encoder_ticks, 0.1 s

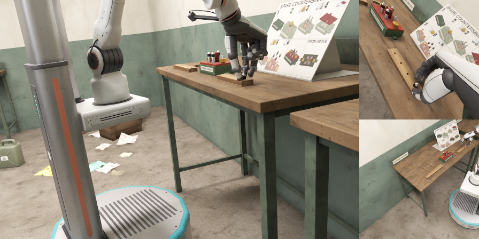R joints 74 23 93 20 82 -129, 355 -484 902, 5 1 -100, 97 24 5, 29, tips 21 41 176, 33 92 178, 9 92 178, -14 58 94, -30 56 84. Torso joints 400. Base. Camera -375 -1227 1058, 50 82 -28, 83 -55 -11
2886,2311,3103,2276,2975,581,29,21,41,176,33,92,178,9,92,178,-14,58,94,-30,56,84,400,0,0,2048

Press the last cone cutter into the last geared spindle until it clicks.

2885,2312,3103,2276,2975,580,22,21,45,176,33,88,178,9,87,178,-14,58,93,-31,56,85,400,0,0,2048
